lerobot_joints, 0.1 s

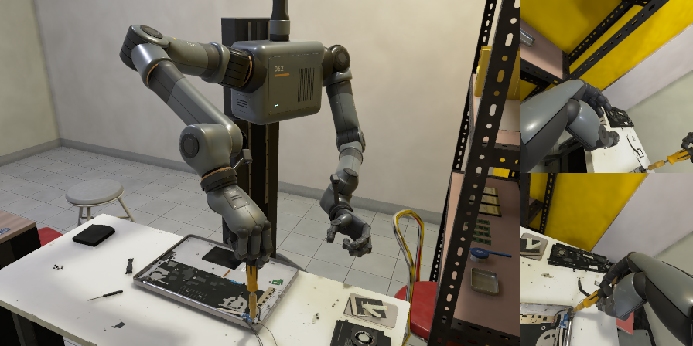R joints 82 100 -105 99 92 -25 17, 588 -512 170, 4 1 -100, 100 1 4, 6, tips 17 30 123, 25 62 124, 6 45 63, -14 43 56. L joints 23 3 -48 81 132 21 -19, 561 -226 82, 32 -95 -4, -94 -32 9, 40, tips 16 -18 123, 26 -75 124, 6 -75 124, -13 -40 67. Torso joints 608. Camera 1070 -865 582, -73 57 -38, 61 79 1
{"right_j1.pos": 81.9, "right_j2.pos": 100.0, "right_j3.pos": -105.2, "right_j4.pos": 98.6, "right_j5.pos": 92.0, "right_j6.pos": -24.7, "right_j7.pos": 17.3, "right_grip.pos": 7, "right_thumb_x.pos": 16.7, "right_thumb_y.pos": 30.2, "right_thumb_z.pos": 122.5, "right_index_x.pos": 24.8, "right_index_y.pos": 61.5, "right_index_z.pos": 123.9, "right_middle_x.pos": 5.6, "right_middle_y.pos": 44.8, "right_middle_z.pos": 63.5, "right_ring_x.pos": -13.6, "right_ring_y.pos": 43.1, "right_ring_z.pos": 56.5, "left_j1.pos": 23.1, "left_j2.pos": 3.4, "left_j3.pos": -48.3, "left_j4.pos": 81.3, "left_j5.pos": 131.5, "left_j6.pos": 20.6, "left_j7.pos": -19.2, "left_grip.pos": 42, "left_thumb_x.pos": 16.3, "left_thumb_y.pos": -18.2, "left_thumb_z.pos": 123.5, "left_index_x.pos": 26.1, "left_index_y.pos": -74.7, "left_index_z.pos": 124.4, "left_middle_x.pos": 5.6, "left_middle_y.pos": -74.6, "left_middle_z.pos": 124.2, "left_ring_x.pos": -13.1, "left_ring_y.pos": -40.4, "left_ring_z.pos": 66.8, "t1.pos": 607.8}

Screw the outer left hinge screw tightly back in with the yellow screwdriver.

{"right_j1.pos": 80.2, "right_j2.pos": 100.9, "right_j3.pos": -106.6, "right_j4.pos": 103.1, "right_j5.pos": 65.5, "right_j6.pos": -27.2, "right_j7.pos": 52.0, "right_grip.pos": 0, "right_thumb_x.pos": 20.0, "right_thumb_y.pos": 45.0, "right_thumb_z.pos": 118.4, "right_index_x.pos": 23.9, "right_index_y.pos": 46.5, "right_index_z.pos": 118.3, "right_middle_x.pos": 5.6, "right_middle_y.pos": 44.8, "right_middle_z.pos": 63.5, "right_ring_x.pos": -13.5, "right_ring_y.pos": 43.2, "right_ring_z.pos": 56.5, "left_j1.pos": 23.2, "left_j2.pos": 3.4, "left_j3.pos": -48.3, "left_j4.pos": 81.2, "left_j5.pos": 131.6, "left_j6.pos": 20.7, "left_j7.pos": -19.3, "left_grip.pos": 42, "left_thumb_x.pos": 16.4, "left_thumb_y.pos": -18.2, "left_thumb_z.pos": 123.5, "left_index_x.pos": 25.6, "left_index_y.pos": -74.6, "left_index_z.pos": 124.4, "left_middle_x.pos": 5.6, "left_middle_y.pos": -74.0, "left_middle_z.pos": 124.1, "left_ring_x.pos": -13.3, "left_ring_y.pos": -40.6, "left_ring_z.pos": 66.1, "t1.pos": 607.7}
